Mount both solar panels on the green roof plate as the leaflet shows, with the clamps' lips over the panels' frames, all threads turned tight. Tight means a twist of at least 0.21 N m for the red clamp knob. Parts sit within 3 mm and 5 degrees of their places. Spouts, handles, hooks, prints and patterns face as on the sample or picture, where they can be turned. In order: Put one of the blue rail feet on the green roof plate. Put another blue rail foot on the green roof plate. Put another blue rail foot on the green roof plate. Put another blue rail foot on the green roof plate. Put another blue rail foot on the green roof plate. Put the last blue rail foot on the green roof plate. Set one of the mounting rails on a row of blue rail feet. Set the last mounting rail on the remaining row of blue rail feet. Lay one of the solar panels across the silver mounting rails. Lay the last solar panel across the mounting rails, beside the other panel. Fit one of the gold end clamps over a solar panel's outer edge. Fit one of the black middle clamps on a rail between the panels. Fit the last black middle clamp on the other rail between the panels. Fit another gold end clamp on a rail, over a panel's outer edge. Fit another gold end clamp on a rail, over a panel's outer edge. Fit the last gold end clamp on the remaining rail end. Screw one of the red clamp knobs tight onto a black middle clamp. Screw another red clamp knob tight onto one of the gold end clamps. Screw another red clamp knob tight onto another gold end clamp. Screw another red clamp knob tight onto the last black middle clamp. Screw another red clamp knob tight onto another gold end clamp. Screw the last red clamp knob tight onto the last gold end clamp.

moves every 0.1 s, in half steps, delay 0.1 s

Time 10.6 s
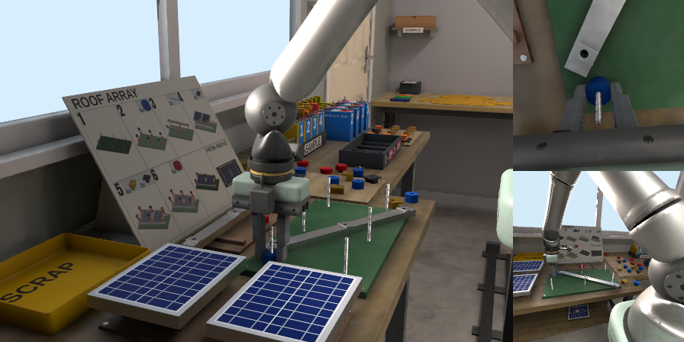C515 R505590453500600500592500460025e564463460

hold
hold
hold
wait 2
R502494501
R502484501
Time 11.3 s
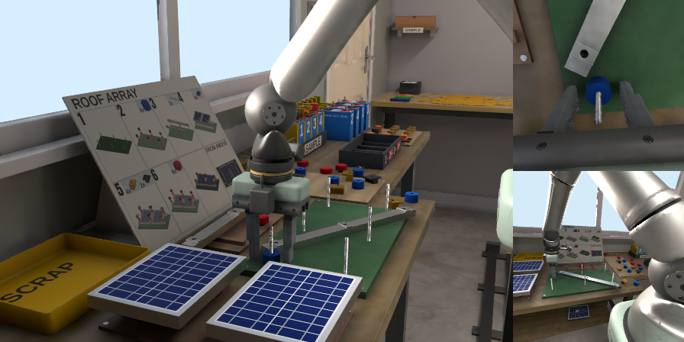C515 R505589453500600500592500460046e564463460

R510468509
R523456526
R542454548
R561460567
R574466579
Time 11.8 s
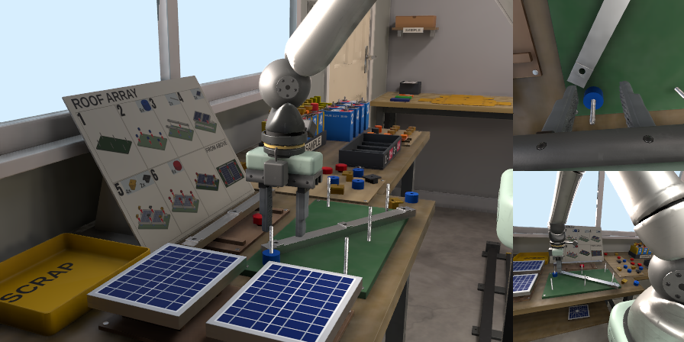C515 R514579463500600500592500460046e574453466

R579468583
R579474585
R579480585
R580488587
R582494588
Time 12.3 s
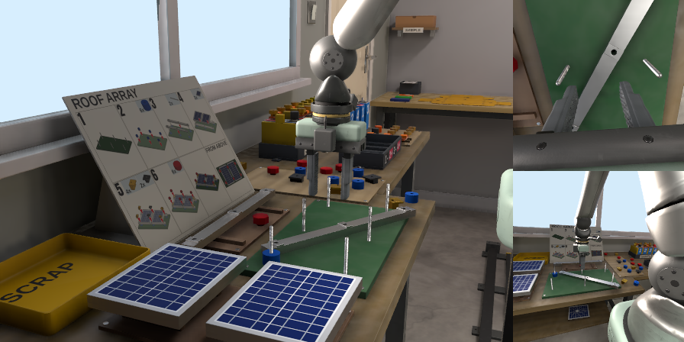C515 R535573487500600500592500460046e590443477

R582500588
R580500587
R580502587
R581504585
R581510585
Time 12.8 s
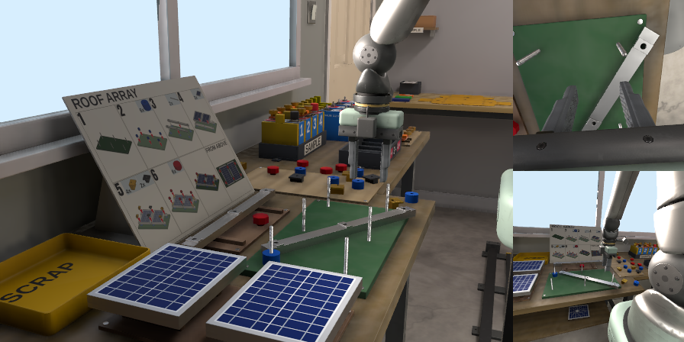C515 R557573511500600500592500460046e601440486

R581518585
R578526587
R579530585
R573532577
R560534564
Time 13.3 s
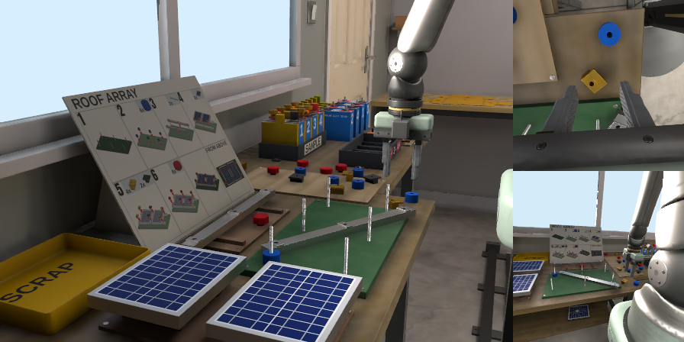C515 R578580534500600499592500460046e603442499

R539532543
R520524523
R506514506
R502506501
hold
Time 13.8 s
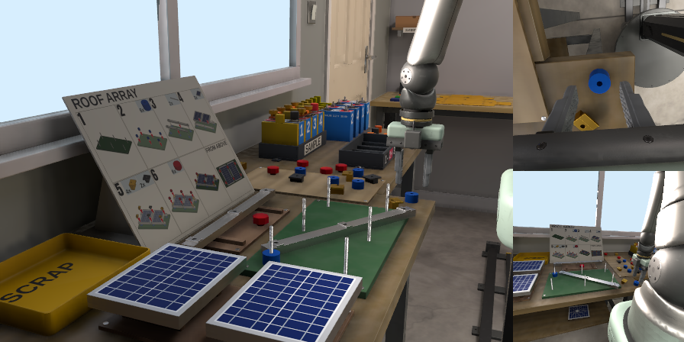C515 R583586541500600500592500460046e602445507

R500500500
hold
R498506499
R501514498
R500524500
R500530500
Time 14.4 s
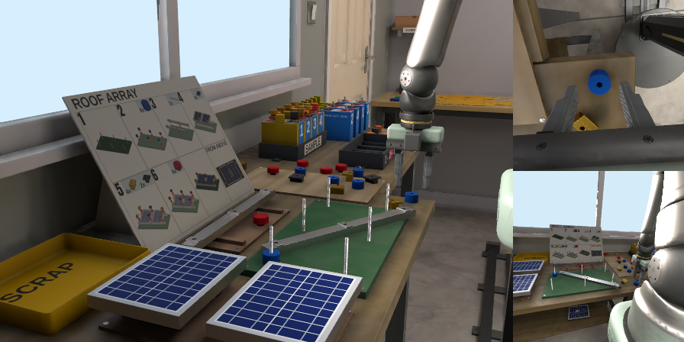C515 R583588540500600500592500460046e600447509

R500528500
R500518500
R500508500
hold
hold
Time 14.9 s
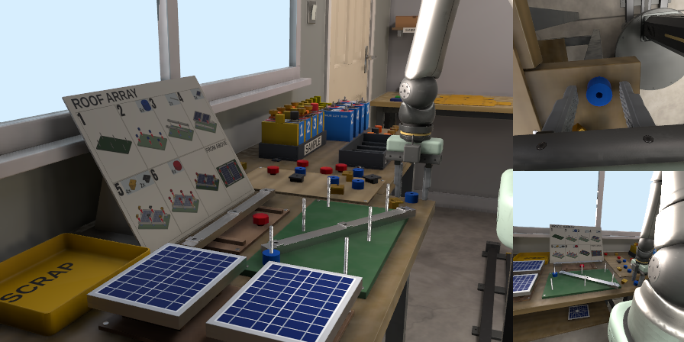C515 R583593540500600500592500460046e598449513

R500500500502500501460
R500500500502500501460
R500500500500500500468
hold
hold
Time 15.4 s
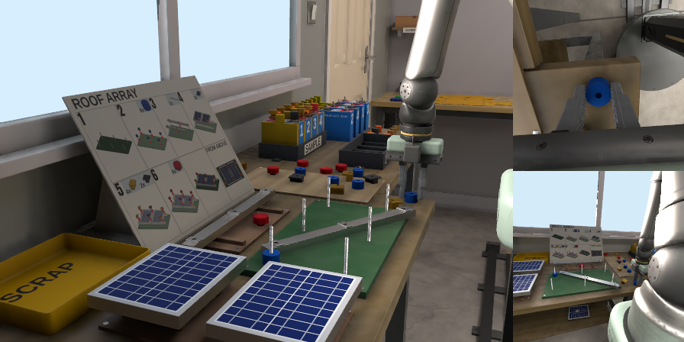C515 R583593540500600500592500460027e598449513

hold
R499488498
R497472495
R487454479
R472442460
R454440438
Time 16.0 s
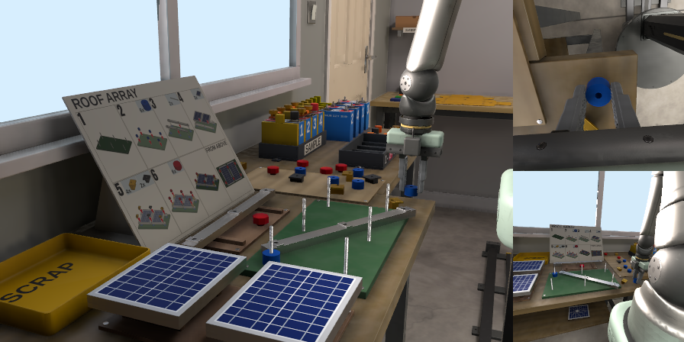C515 R581585537500600501592500460027e602443502

R438444422
R430452414
R429460409
R434472402
R440484394
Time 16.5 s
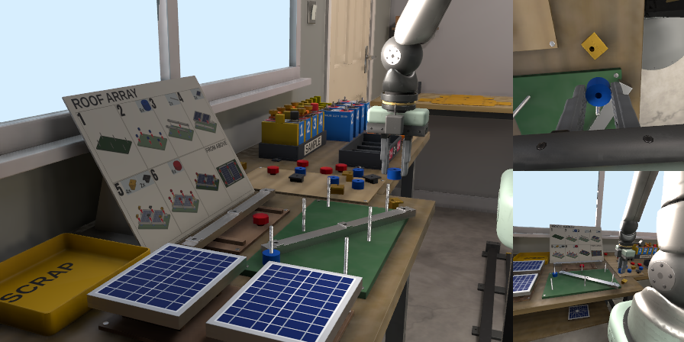C515 R564572515500600501592500460027e606438484

R449494388
R456498384
R461500381
R460500383
R454500385
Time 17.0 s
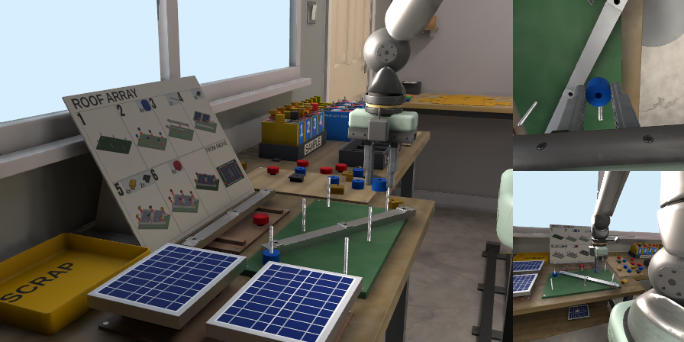C515 R552571483500600501592500460027e603438474

R447500387
R442500390
R441500392
R447504400
R454506413
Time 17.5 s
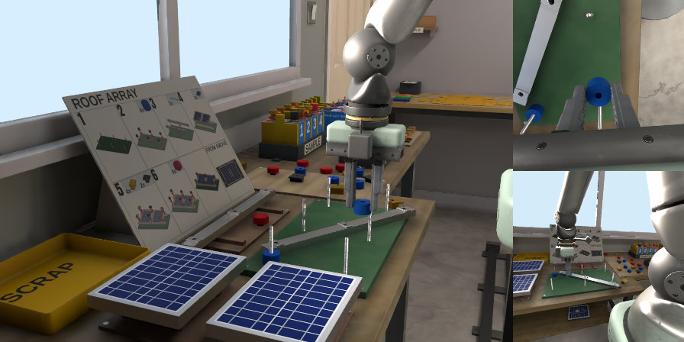C515 R538571452500600501592500460027e593443463

R469508443e470516482
R483510472
R492506491
hold
R500500500
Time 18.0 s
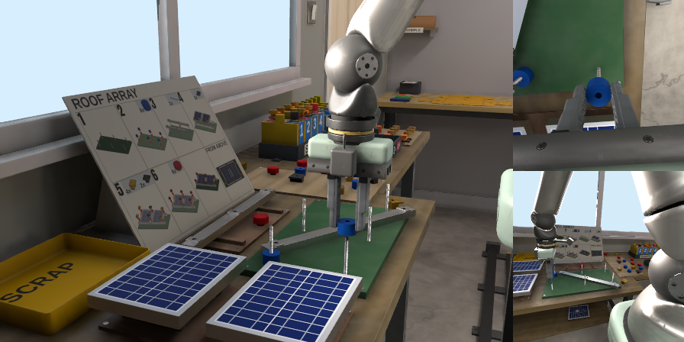C515 R532573441500600500592500460027e588445460

hold
hold
R501504502
R501510502
R500520500
R500528500
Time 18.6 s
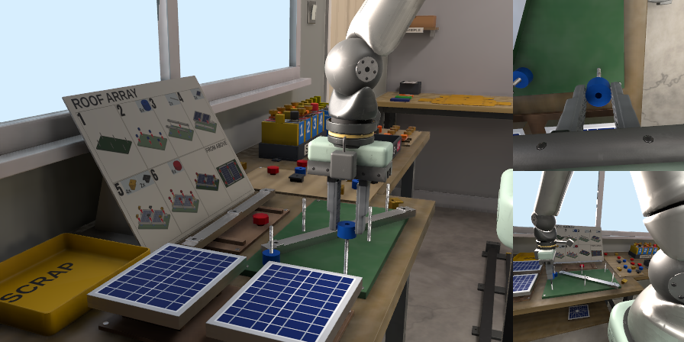C515 R532575441500600500592500460027e586446460

R500540500
R500550500
R500554500
R500550500
R500534500
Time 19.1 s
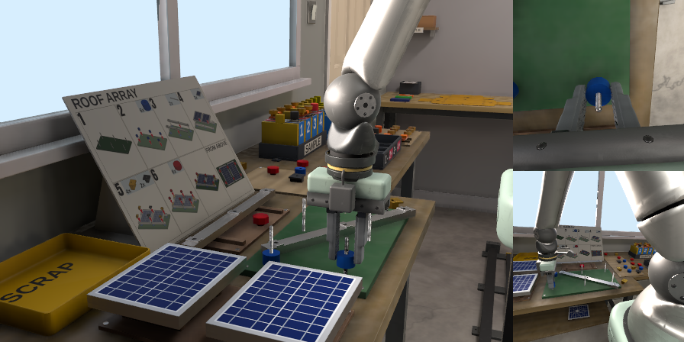C515 R532588441500600501592500460027e577452457

R500518500
hold
R500502500
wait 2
R500502500500500500519
hold
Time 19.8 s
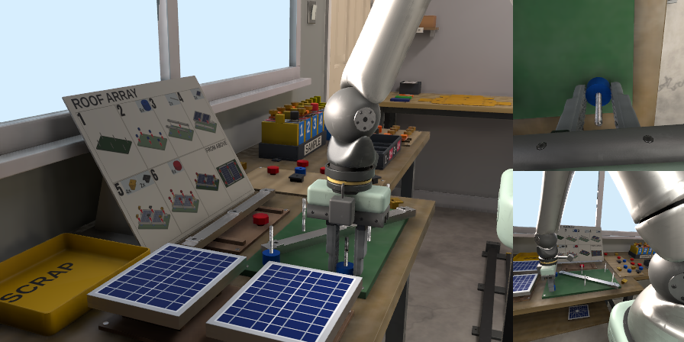C515 R532590441500600500592500460040e576453456

hold
hold
R500494500
R499482502
R504466516
R510454536
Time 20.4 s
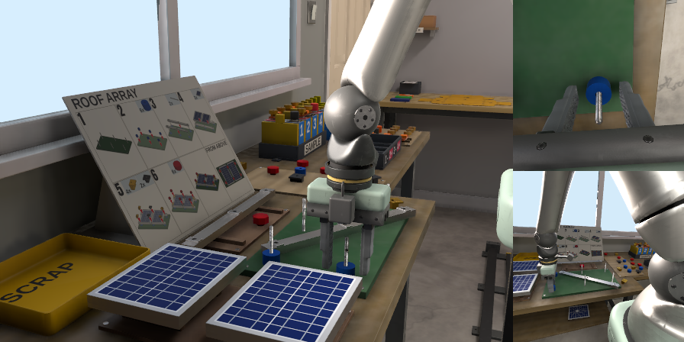C515 R532588442500600500592500460046e579451458

R516452565
R520458592
R525464610
R528468615
R528476615
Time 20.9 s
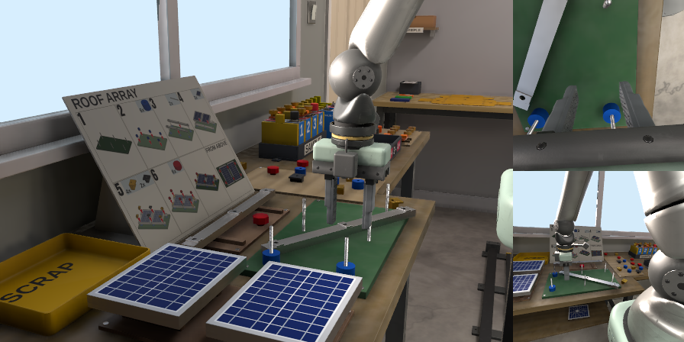C515 R537576465500600500592500460046e591443471

R527486617
R528496620
R526504619
R526510621
R528512621
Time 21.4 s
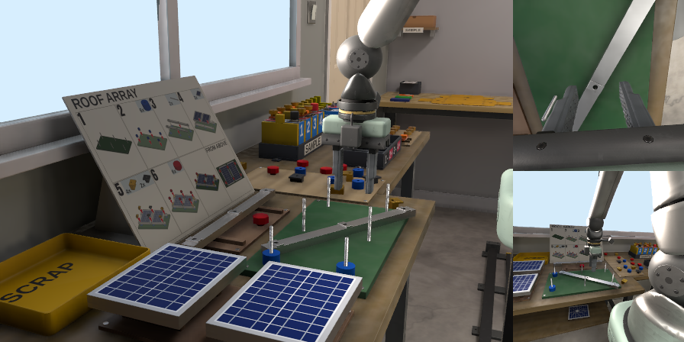C515 R545574500500600500592500460046e594442484

R528512620
R528512620
R526512619
R526512619
R526512619
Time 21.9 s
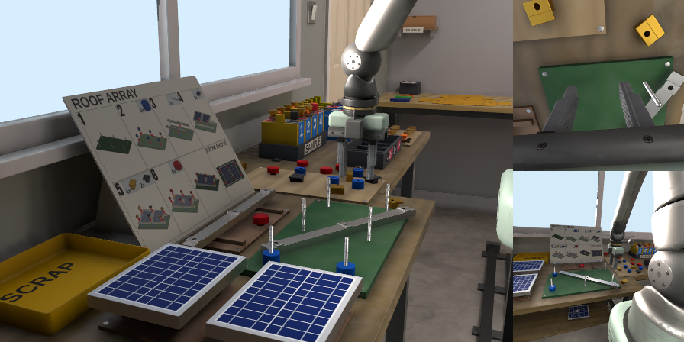C515 R551577530500600500592500460046e593446500

R528512620
R527516611
R522520591
R515522561
R507520531
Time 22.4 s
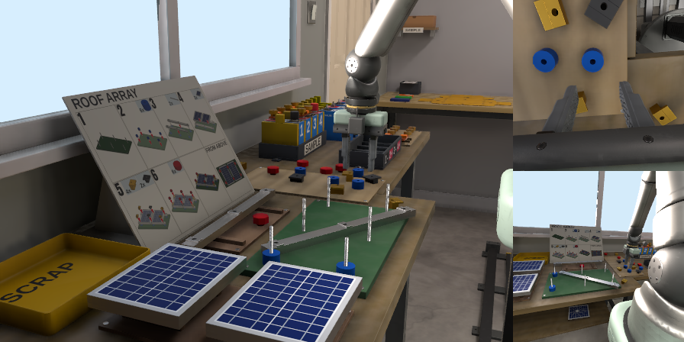C515 R557582559500600500592500460046e592453516

R500514513
hold
hold
hold
R501510498
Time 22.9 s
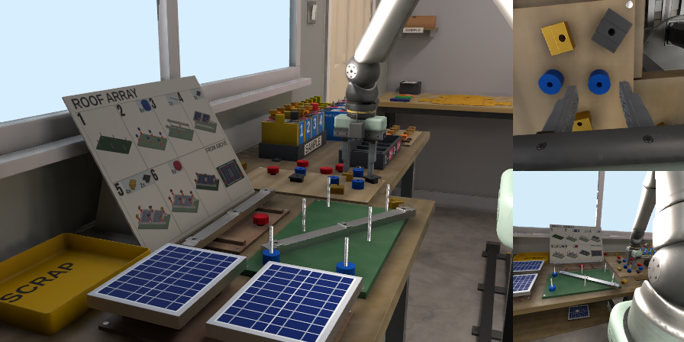C515 R558584562500600500592500460046e592454517

R501520498
R500528500
R500530500
R498522499
R499512498
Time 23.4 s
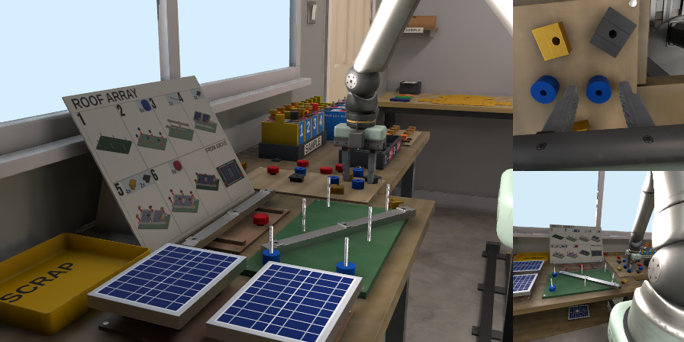C515 R558591561500600500592500460046e589458520

R501506498
R500502500
hold
R500498500500500500460
R500500500500500500460
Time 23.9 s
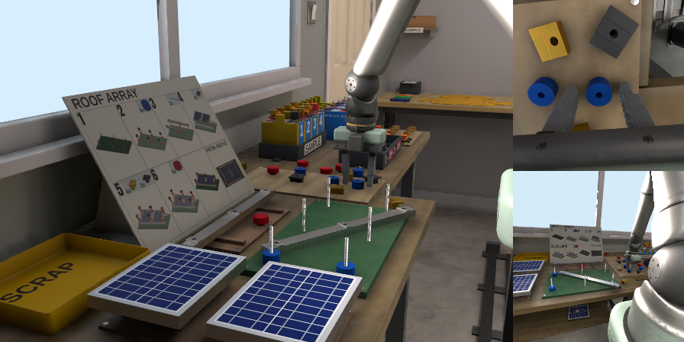C515 R558591561500600500592500460035e589458520

R500500500498500499465
hold
R500500500500500500500
hold
hold
R500488500
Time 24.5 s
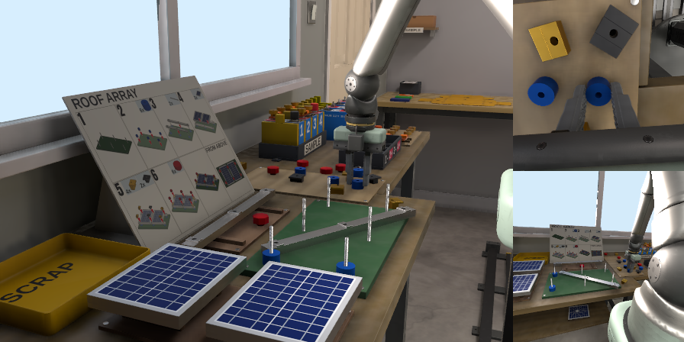C515 R558591561500600500592500460026e589458521

R497474495
R488458478500504500500
R476450457500510500500
R458450433500514500500
R447456413500518500500
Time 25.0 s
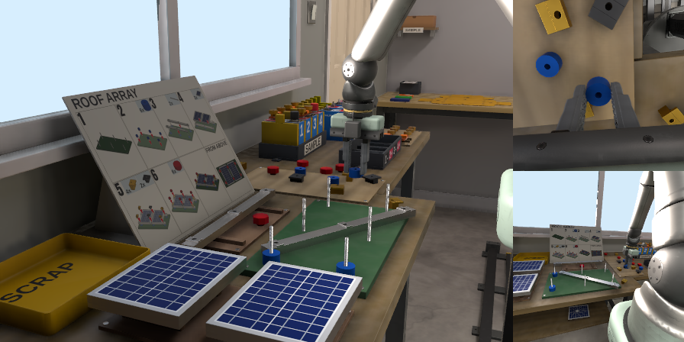C515 R552580552500600500589500454026e591451510

R442460403500518500500
R442462403500518500500
R446470410498518499500
R453482421498516499500
R468496446500510500500
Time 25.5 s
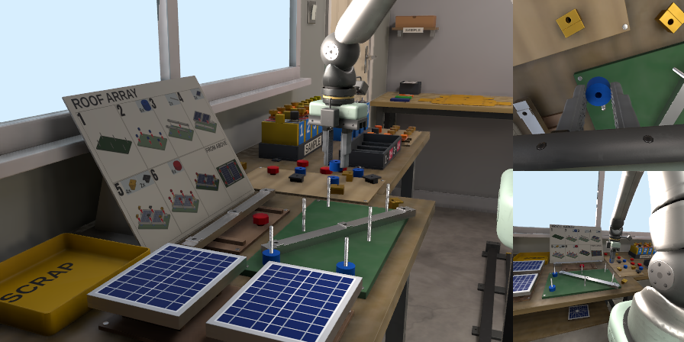C515 R538572527500600500580500440026e589446493

R483504472500506500500
R493504489
hold
hold
hold
hold
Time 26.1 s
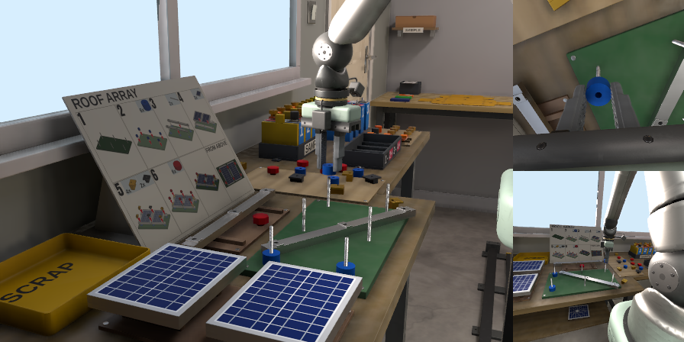C515 R536572523500600500578500438026e588446492

R500504500
R500510500
R502520501
R502528501
R500540500
R500552500
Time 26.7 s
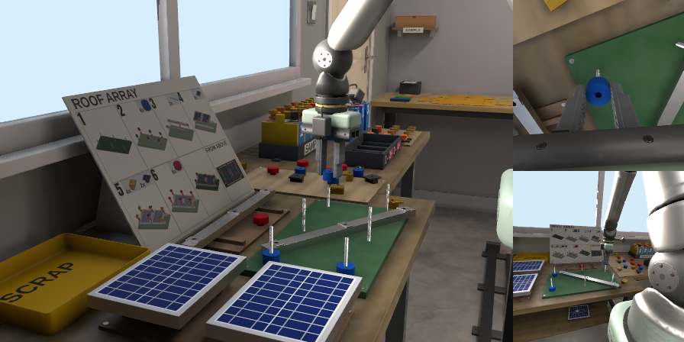C515 R536577523500600500578500438026e584449494

R500556500
R500550500
R500534500
R500520500
hold
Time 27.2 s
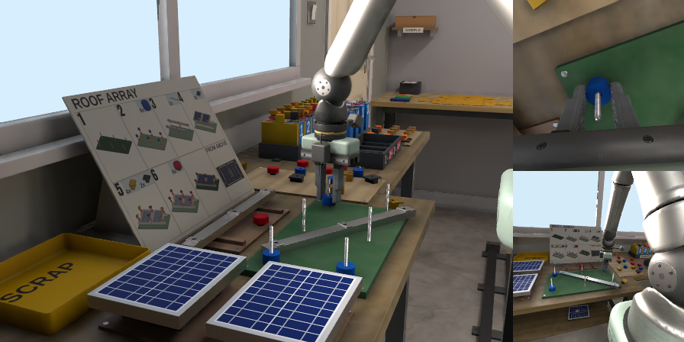C515 R536590523500600500578500438026e577455497

R500502500
hold
hold
R500502500500500500519
hold
hold
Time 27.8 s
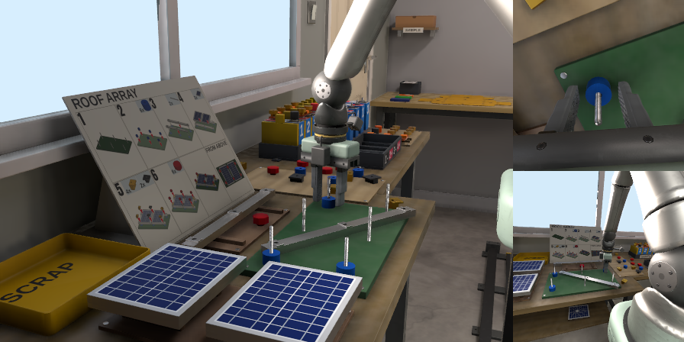C515 R536590523500600500578500438045e577455497

hold
R499494502
R501482502
R505470516500492500500
R509462540500482500500
R513468573500468500500
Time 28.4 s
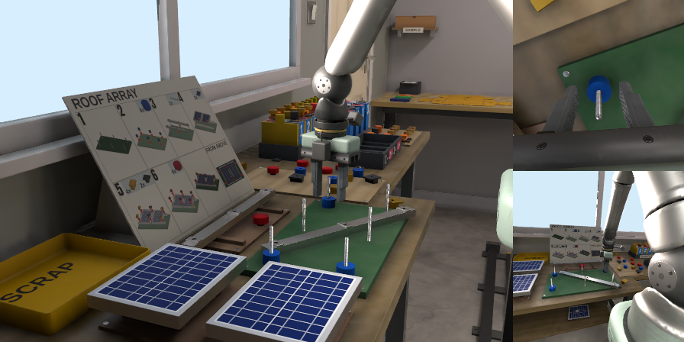C515 R537586526500600500581500441045e581452498

R517480601500456500500
R523492618500448500500
R525494623500446500500
R525498616500448500500
R521506603500456500500
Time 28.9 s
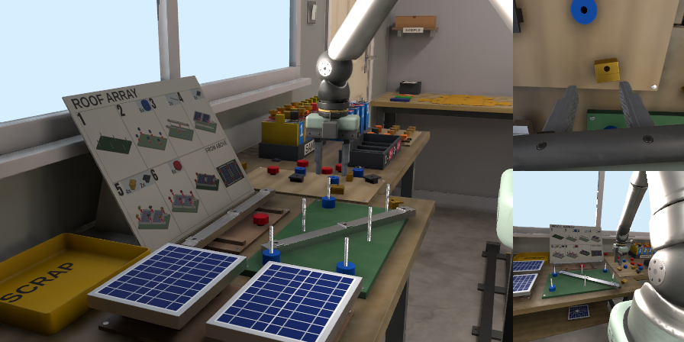C515 R542581555500600500598500481045e588456517

R515512574500468500500
R507516538502482501500
R502514513502492501500
R501506504
hold
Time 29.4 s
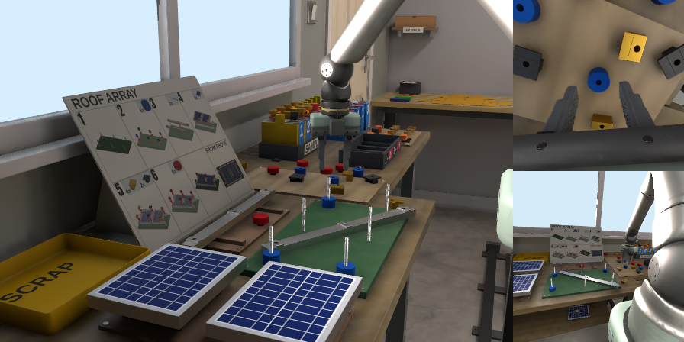C515 R544584569500600500600500503045e589461524

R500500500
hold
R498506499
R498514499
R500524500
